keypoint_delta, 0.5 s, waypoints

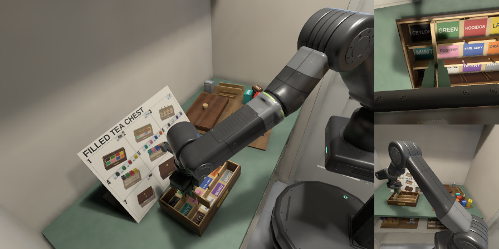R -53 567 359, -5 100 3, 60 0 80, 4. Base. Camera 667, -7 64 77, 99 11 0

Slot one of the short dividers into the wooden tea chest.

R492534506515500496510500489 B500499500
